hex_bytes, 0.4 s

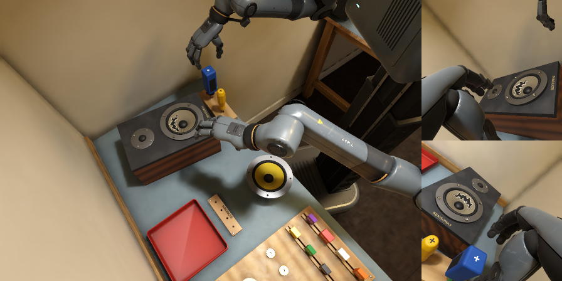R -65 657 678, 0 100 0, -89 0 -45, 64, tips 17 6 124, 27 87 125, 6 87 125, -16 88 121. L -28 651 366, -31 94 17, 85 35 -40, 96, tips 17 13 122, 29 -106 123, 6 -107 125, -18 -107 121. Base. Camera 928, -7 87 48, 100 9 0

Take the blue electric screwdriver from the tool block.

82782C8D48087F9770535800800800800800800800800800800800800800800800800800800000800800800800800800800800800800800800800800800
